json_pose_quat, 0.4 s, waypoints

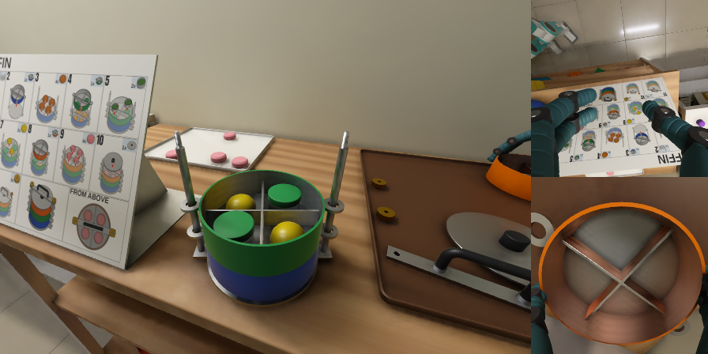R 484 -648 43, -1 -6 -100, 99 12 -2, 126, tips 0 -82 141, 12 84 140, -12 84 140. L 461 398 349, 0 -1 -100, 64 76 0, 49, tips 0 34 146, 12 -32 147, -12 -33 147. Base. Head -9 30. Camera 197 -15 258, 85 -14 -50, -16 -99 0
{"right": {"position": [0.484, -0.648, 0.043], "rotation": [0.015, 0.662, 0.749, -0.024], "gripper": 0.126, "thumb": [0.000, -0.082, 0.141], "index": [0.012, 0.084, 0.140], "middle": [-0.012, 0.084, 0.140]}, "left": {"position": [0.461, 0.398, 0.349], "rotation": [0.002, 0.343, 0.939, -0.003], "gripper": 0.049, "thumb": [0.000, 0.034, 0.146], "index": [0.012, -0.032, 0.147], "middle": [-0.012, -0.033, 0.147]}, "base": [0.000, 0.000, 0.000], "head": [-0.165, 0.525]}

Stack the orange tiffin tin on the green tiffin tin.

{"right": {"position": [0.484, -0.647, 0.078], "rotation": [0.018, 0.625, 0.780, -0.023], "thumb": [0.000, -0.056, 0.149], "index": [0.012, 0.063, 0.148], "middle": [-0.012, 0.064, 0.148]}, "left": {"index": [0.012, -0.033, 0.147], "middle": [-0.012, -0.033, 0.146]}, "head": [-0.163, 0.525]}
